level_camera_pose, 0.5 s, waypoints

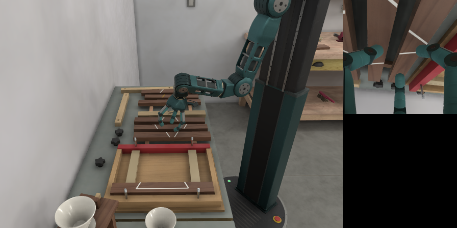R -10 663 1004, -29 95 -9, -22 -16 -96, 59, tips 0 -39 152, 33 19 152, -33 19 152. Base. Camera 739, 0 52 86, 100 1 0
R497666501471595491478484404059t500500500i500500500m500500500 B500500500

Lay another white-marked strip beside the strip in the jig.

R498669507494600498496498400059
